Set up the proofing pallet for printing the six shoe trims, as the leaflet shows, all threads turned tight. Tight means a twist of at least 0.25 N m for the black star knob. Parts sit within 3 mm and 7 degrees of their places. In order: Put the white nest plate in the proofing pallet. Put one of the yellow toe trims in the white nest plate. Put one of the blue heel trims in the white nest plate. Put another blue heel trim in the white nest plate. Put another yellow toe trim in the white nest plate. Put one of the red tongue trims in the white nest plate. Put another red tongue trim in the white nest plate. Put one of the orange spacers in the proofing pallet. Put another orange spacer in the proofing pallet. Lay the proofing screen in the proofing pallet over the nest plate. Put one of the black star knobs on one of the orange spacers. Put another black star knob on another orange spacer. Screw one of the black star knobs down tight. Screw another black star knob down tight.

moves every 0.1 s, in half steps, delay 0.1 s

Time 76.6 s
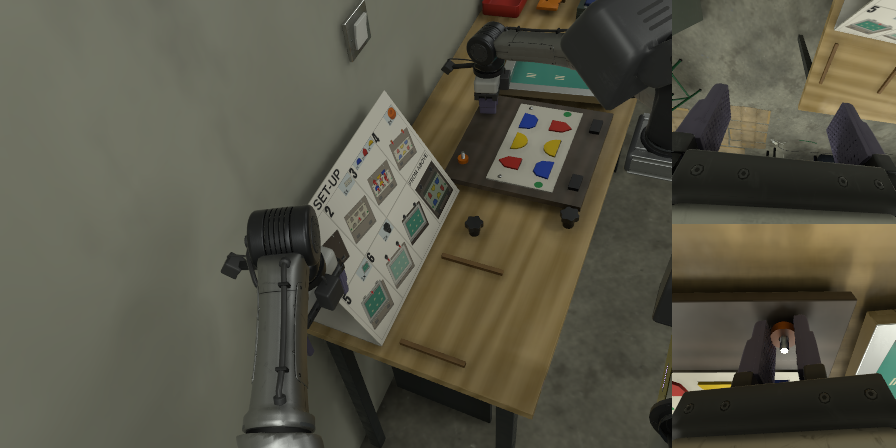C549 R549751540500600500531500595021e603687482 L462678361500600500547500588094e467650281

hold
hold
hold
R500500500500500500522
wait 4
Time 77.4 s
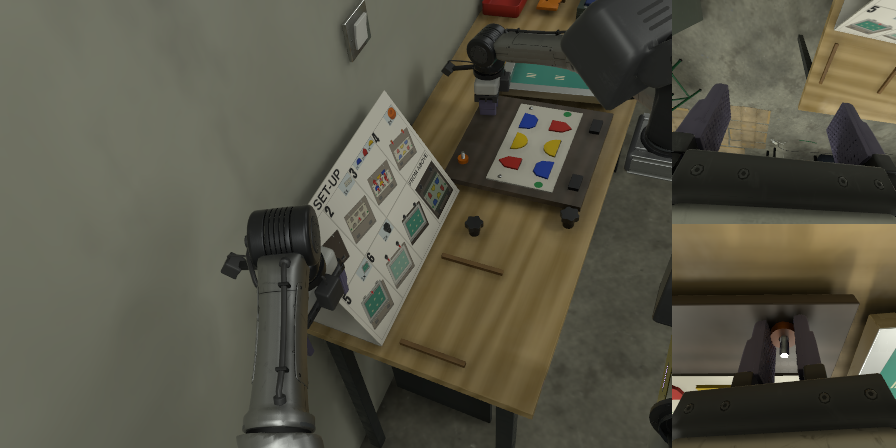C549 R549752540500600500531500595021e603687482 L462678361500600500547500588094e467650281

hold
hold
hold
R500494500
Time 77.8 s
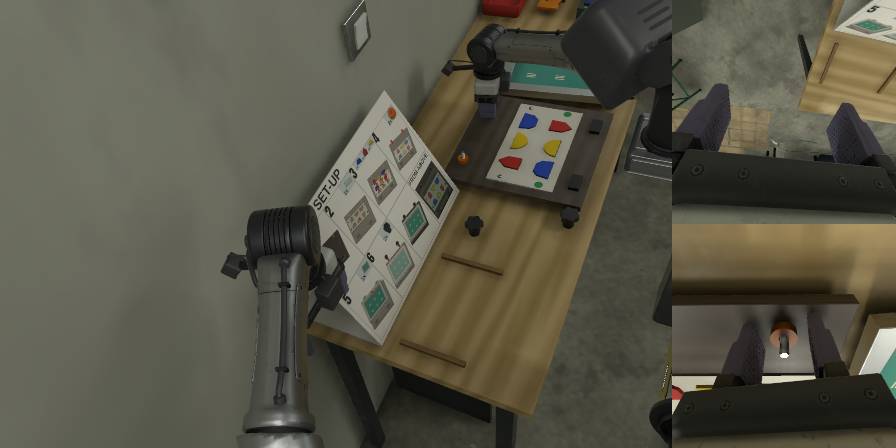C549 R549752540500600500531500595043e603687482 L462678361500600500547500588094e467650281

R500480500
R512462503
R537446509500502500500
R569448514500504500500
